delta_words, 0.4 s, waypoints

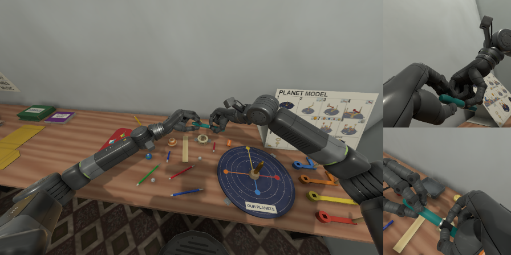R 77 389 390, -50 87 -7, -18 -2 98, 4, tips 19 33 107, 18 59 108, 7 45 63, -10 43 56, -21 42 51. L 18 357 382, 91 40 10, -31 83 -47, 7, tips 15 -34 125, 25 -54 125, 6 -56 125, -10 -43 56, -22 -41 51. Head 9 38. Camera 555, -1 70 71, 100 2 0

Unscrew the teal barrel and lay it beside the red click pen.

R right 0 close 4t503525482i505477483m500500500r500500500l500500500 L up 2 away 1 tipnear 47 ccw 21 tipright 6 close 7t502488496i498506498m500505498r500501500l501500500
